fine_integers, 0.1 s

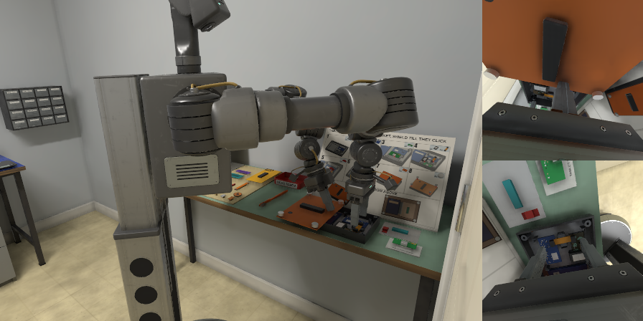R 530 -40 848, 0 0 -100, -73 -68 0, 65. L 475 48 844, 30 -32 -90, 73 68 0, 0. Base. Camera 83 -805 1299, 11 95 -30, 99 -13 -4
52974,-4024,84841,-28776,12574,53,6492,47474,4800,84448,10819,24830,-2498,0,0,0,0

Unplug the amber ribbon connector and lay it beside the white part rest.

53080,-4060,83124,-28775,12566,48,6492,47426,4835,83933,10852,24908,-2497,14,1,0,-1
